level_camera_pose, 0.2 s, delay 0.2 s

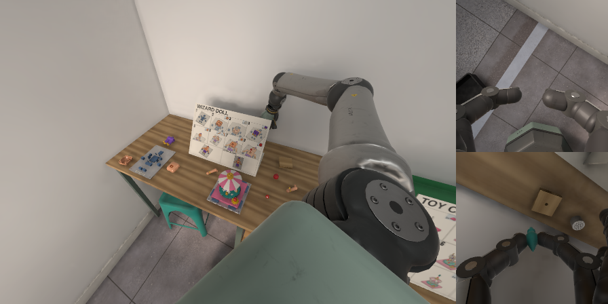R 219 555 725, -5 97 23, -98 0 -19, 8, tips 0 -14 144, 23 78 145, 0 12 146, -23 84 143. L -608 604 -274, -45 89 -2, -5 -1 100, 20, tips 0 20 129, 23 -103 129, 0 -18 130, -23 -103 129. Base. Head -38 46. Camera 677, 0 72 69, 100 0 0
R555639431495597523402500481008t500500500i500500500m500500500r500500500 L348651182455589498495499600020t500500500i500500500m500500500r500500500 B500500500 E500500

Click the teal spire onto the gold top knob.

R570636419497597524405505468000t500525486m500462475r500504497 L348651182455589498495499600021t500501500i500500501 E501500
